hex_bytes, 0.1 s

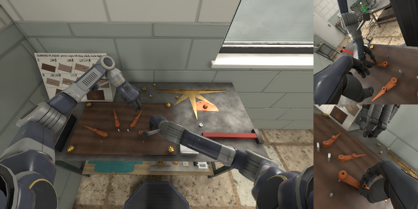R -21 635 313, -20 98 2, -27 -7 96, 5, tips 17 35 124, 24 53 124, 6 56 125, -11 43 56, -22 42 51. L -121 538 391, 9 100 -4, -83 10 55, 30, tips 15 -24 124, 24 -69 125, 7 -69 125, -10 -40 66, -22 -39 60. Base. Head 0 53. Camera 680, 0 80 60, 100 0 0

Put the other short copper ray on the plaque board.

8027FE7FA80D8027BBFFF7F17EF800800800800800800800800800800800800800800800800800800800AF3800800800800800800800800800800800800800800800800800800800800
